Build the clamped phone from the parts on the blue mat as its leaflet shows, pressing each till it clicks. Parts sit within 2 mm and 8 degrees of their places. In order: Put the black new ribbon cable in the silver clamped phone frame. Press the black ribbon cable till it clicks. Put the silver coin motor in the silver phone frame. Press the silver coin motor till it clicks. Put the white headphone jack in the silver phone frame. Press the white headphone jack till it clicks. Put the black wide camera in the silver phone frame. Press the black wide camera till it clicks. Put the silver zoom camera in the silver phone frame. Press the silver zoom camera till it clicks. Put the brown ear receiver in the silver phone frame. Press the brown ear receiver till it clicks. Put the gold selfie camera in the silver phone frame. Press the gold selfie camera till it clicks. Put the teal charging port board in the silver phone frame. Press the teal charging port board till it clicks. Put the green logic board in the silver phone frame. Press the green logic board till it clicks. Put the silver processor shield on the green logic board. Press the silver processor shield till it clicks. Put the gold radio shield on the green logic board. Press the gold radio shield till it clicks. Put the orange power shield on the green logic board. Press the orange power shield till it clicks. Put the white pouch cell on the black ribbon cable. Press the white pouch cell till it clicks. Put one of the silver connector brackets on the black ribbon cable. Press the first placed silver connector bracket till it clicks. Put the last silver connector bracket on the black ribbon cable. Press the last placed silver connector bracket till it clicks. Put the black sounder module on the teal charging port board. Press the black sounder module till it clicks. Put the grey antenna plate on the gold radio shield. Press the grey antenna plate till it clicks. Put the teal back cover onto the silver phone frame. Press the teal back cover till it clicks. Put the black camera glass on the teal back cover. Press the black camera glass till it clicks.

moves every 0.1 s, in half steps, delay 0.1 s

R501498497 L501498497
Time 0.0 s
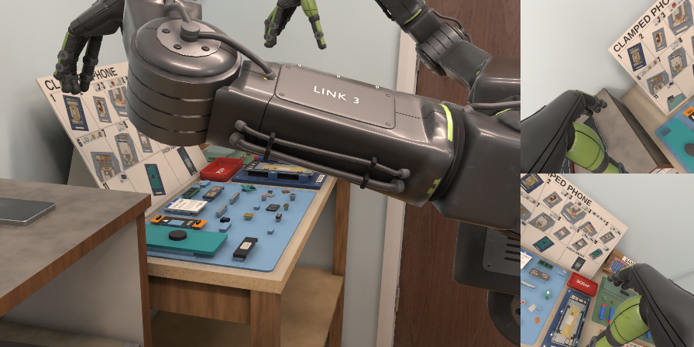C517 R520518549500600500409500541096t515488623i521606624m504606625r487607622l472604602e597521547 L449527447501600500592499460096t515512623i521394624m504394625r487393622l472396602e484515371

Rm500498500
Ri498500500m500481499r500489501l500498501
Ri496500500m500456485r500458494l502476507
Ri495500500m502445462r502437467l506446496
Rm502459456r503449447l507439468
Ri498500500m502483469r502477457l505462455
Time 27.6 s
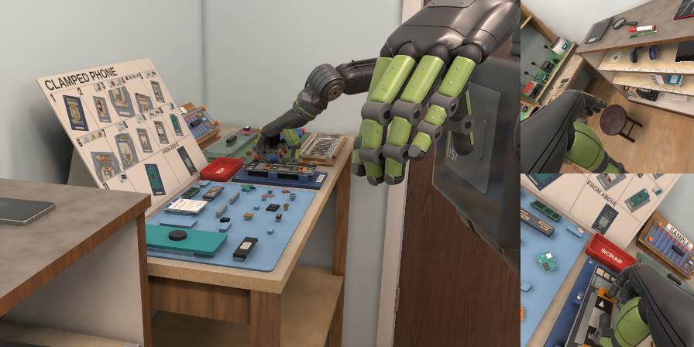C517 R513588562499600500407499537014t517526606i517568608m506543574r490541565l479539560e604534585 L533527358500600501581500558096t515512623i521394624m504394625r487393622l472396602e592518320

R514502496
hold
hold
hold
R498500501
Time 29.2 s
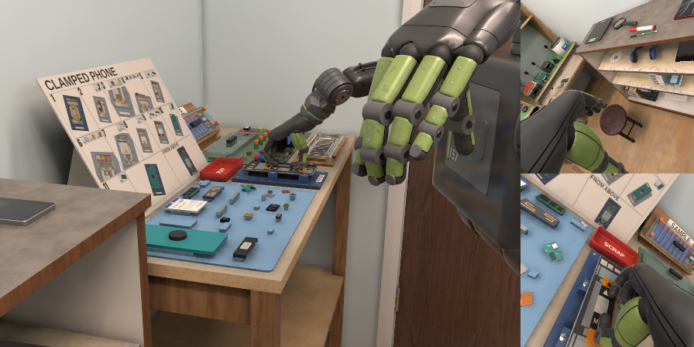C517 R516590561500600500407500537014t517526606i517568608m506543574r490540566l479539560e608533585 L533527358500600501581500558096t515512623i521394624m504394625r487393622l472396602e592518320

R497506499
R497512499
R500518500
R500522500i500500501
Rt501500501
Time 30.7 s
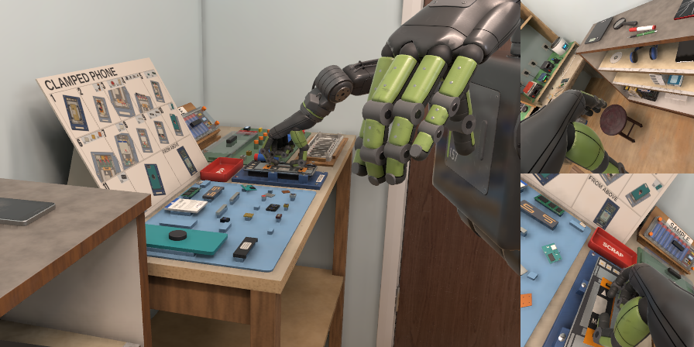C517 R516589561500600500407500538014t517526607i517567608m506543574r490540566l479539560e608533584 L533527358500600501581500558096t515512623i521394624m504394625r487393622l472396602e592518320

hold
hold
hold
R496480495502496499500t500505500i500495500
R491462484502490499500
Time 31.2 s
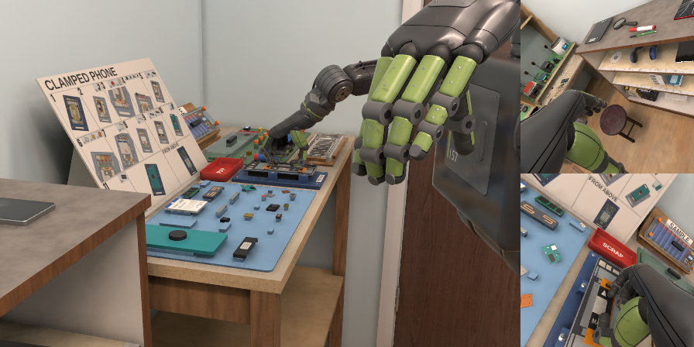C517 R516589561500600500407500537014t517527607i517567608m506543574r490540566l479539560e608534584 L533527358500600501581500558096t515512623i521394624m504394625r487393622l472396602e592518320

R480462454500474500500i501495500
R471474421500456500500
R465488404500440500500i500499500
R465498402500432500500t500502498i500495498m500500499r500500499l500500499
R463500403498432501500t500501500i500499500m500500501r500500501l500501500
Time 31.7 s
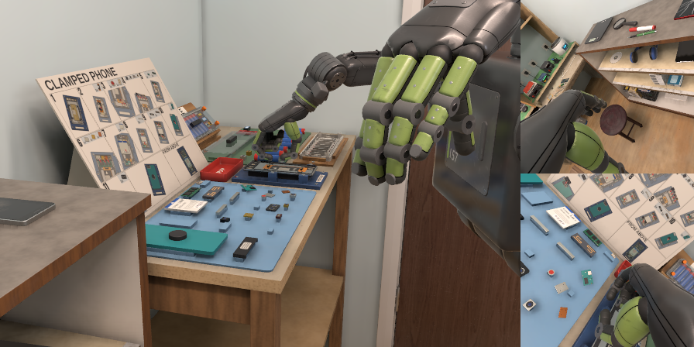C517 R510582543500600500400500500006t517532607i518562608m506543574r490540566l479539560e599534586 L533527358500600501581500558096t515512623i521394624m504394625r487393622l472396602e592518320

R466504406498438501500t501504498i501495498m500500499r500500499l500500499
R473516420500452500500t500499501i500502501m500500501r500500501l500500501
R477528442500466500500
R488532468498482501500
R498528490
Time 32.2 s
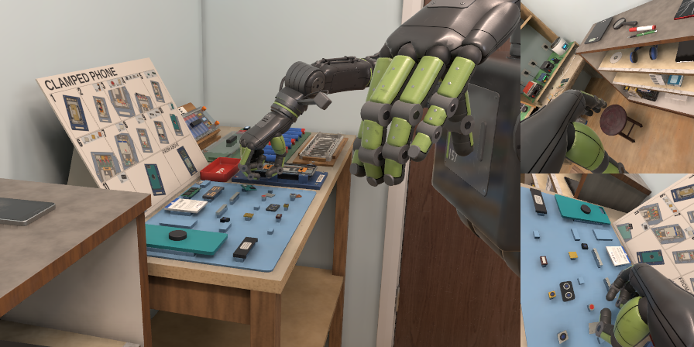C517 R502586523501600500410501455005t518533606i518561608m506543574r490540566l478539560e579537586 L532527358500600501581500558096t515512623i521394624m504394625r487393622l472396602e592518320

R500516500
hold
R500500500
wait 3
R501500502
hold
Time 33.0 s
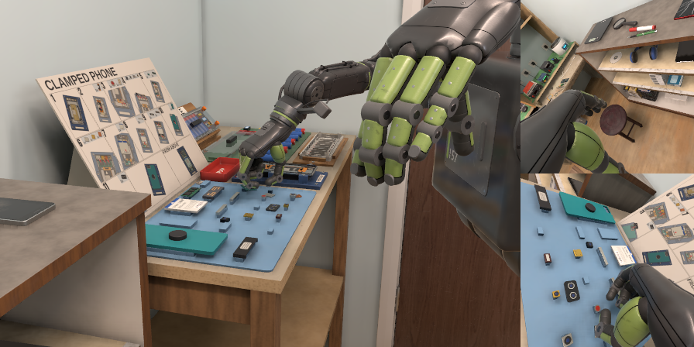C517 R502589522500600500411500455005t518532607i518562608m506543574r490540566l478539560e578537585 L533527358500600501581500558096t515512623i521394624m504394625r487393622l472396602e592518320

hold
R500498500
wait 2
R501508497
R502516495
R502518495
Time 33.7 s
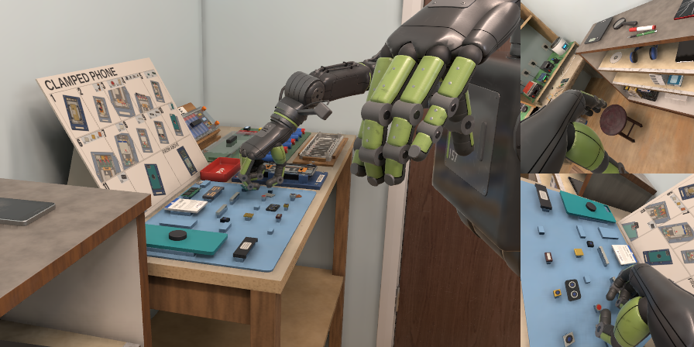C517 R503591522500600500411500455005t518532607i518562608m506543574r490540566l478539560e579537585 L533527358500600501581500558096t515512623i521394624m504394625r487393622l472396602e592518320

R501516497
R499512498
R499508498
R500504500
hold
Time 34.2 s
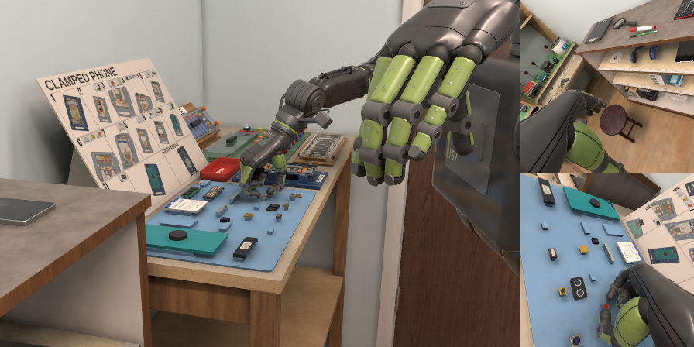C517 R503594521500600500411500455005t518532607i518562608m506543574r490540566l478539560e578538585 L533527358500600501581500558096t515512623i521394624m504394625r487393622l472396602e592518320

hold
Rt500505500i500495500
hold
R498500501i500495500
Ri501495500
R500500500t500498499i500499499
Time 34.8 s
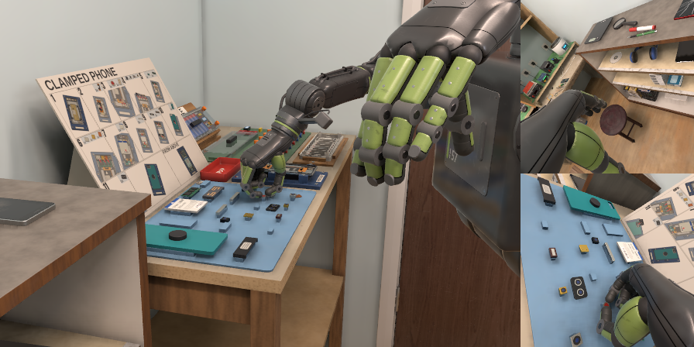C517 R503594521500600500411500455000t518536607i518558608m506543574r490540566l478539560e578538585 L533527358500600501581500558096t515512623i521394624m504394625r487393622l472396602e592518320

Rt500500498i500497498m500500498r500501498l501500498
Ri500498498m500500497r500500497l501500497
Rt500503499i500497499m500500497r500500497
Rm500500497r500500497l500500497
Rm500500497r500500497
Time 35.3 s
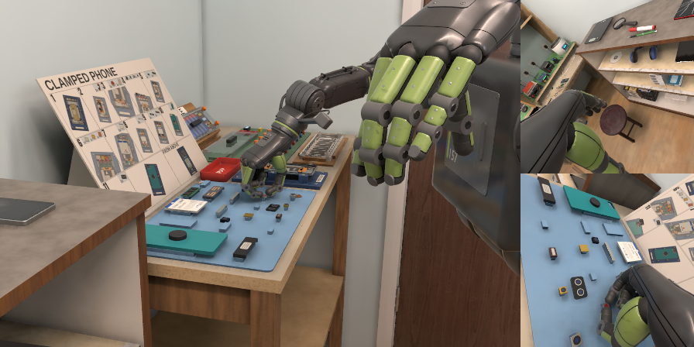C517 R503594521500600500411500455000t517535606i519556608m506543572r490540564l479539558e578538585 L533527358500600501581500558096t515512623i521394624m504394625r487393622l472396602e592518320

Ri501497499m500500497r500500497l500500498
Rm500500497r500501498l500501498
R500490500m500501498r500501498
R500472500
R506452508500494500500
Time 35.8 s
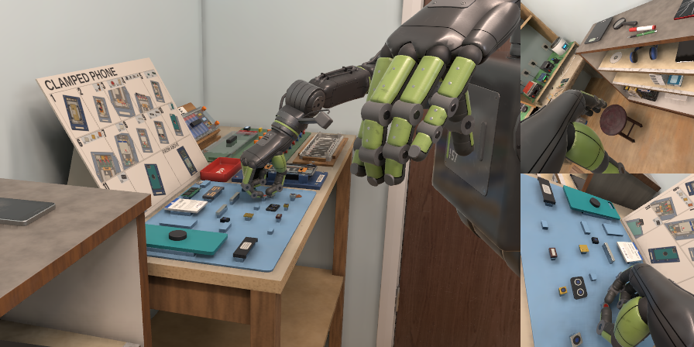C517 R503594521500600500411500455000t517535606i519556608m506544567r490541560l478540554e578538585 L533527358500600501581500558096t515512623i521394624m504394625r487393622l472396602e592518320

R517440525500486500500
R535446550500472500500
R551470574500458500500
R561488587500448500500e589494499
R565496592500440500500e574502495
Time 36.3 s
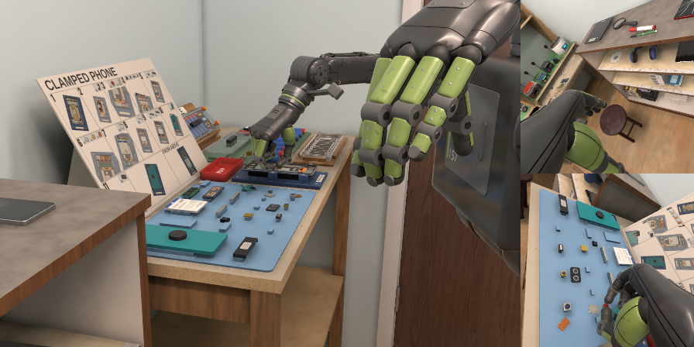C517 R510582532500600500421500438000t517535606i519556608m506544567r490541559l478540554e592534586 L532527358500600501581500558096t515512623i521394624m504394625r487393622l472396602e592518320

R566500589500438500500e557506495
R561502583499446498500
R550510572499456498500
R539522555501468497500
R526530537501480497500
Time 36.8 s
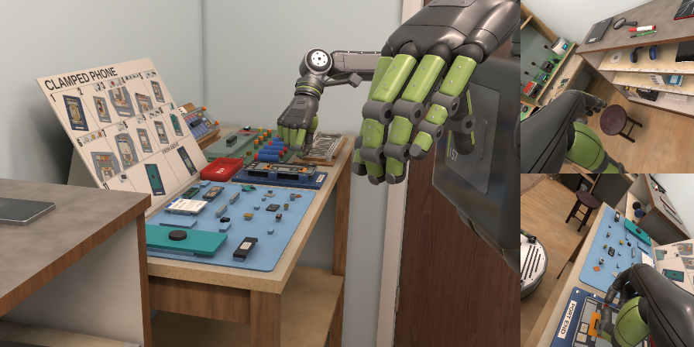C517 R527582554499600499460499408000t517535606i519556608m506544567r490541559l478540554e607535585 L533527358500600501581500558096t515512623i521394624m504394625r487393622l472396602e592518320

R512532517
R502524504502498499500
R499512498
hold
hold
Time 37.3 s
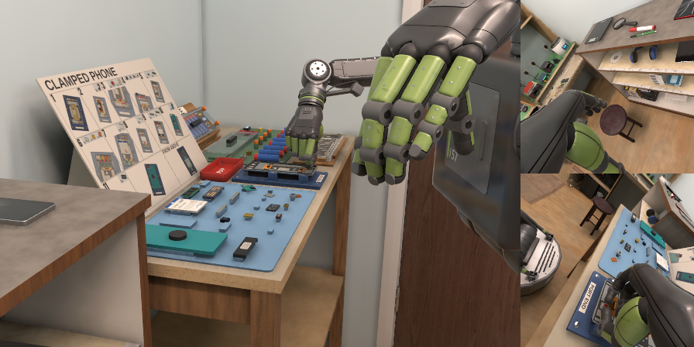C517 R531588559500600500469500405000t517535606i519556608m506544567r490541559l478540554e608535585 L533527358500600501581500558096t515512623i521394624m504394625r487393622l472396602e592518320

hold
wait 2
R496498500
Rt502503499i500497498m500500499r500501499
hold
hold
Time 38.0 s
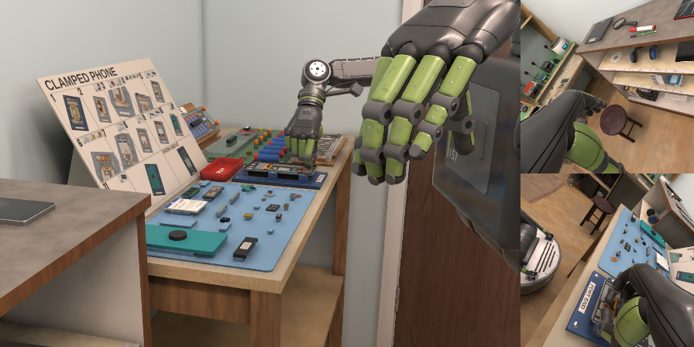C517 R531588559500600500469500405000t518535607i519556608m506544566r490541559l478540554e608535585 L533527358500600501581500558096t515512623i521394624m504394625r487393622l472396602e592518320

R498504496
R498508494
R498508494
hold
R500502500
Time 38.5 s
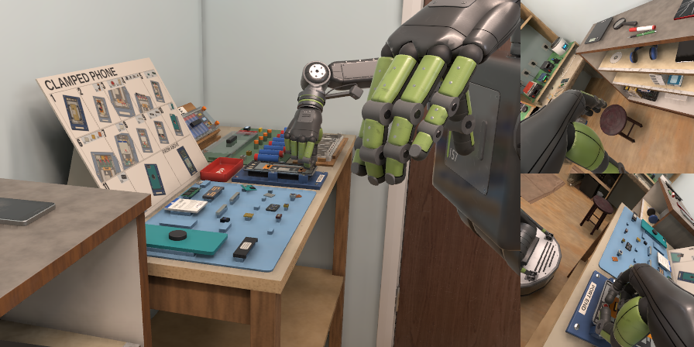C517 R530590559500600500469500405000t519535607i519556608m506544566r490542559l478540554e608535585 L533527358500600501581500558096t515512623i521394624m504394625r487393622l472396602e592518320

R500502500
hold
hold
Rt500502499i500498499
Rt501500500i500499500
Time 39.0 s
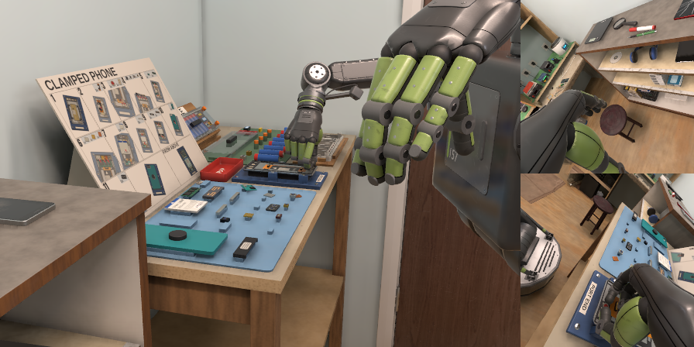C517 R530590559500600500469500405000t519535607i519556608m506544566r490542559l478540554e608535585 L533527358500600501581500558096t515512623i521394624m504394625r487393622l472396602e592518320

Rt500498500i500502500
Rt500497500
Ri500502500
hold
R497498499t500501500i500502500m500500501r500500501l500500501
R497494499t499502500m500499504r500498503l500499502
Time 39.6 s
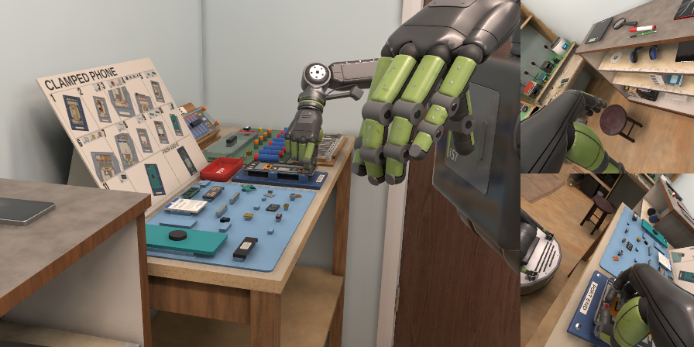C517 R531590559500600500469500405004t519532607i519558608m506544566r490542559l478540554e608535585 L533527358500600501581500558096t515512623i521394624m504394625r487393622l472396602e592518320

R498492501m500500506r500498503l501498503
R498494501m500500506r500498503l501499503
R498496501m500500504r500500502
Rm500500502r500500502l500500502
Rm500500501r500500502
